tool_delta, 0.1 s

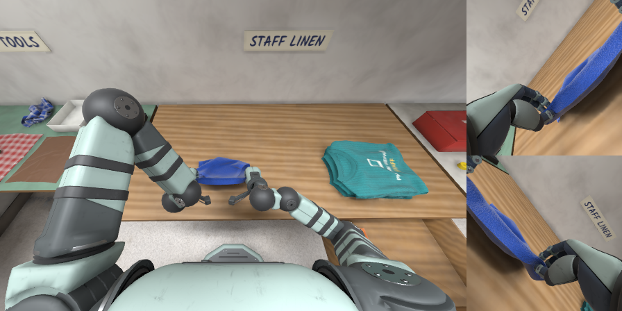R 63 584 287, -1 98 21, -3 -21 98, 0, tips 17 38 102, 22 50 105, 3 48 104, -10 44 102. L -154 587 285, -1 98 21, 3 21 -98, 2, tips 14 -36 102, 19 -52 105, 4 -51 105, -11 -46 103. Base. Head 0 55. Camera 1518, 0 82 57, 100 0 0

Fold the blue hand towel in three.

R500521474493500500500t500519490i496484493m501495497r500500500 L500479475506500499498t502480490i498518493m500508496r500500500 B500500500 E500499
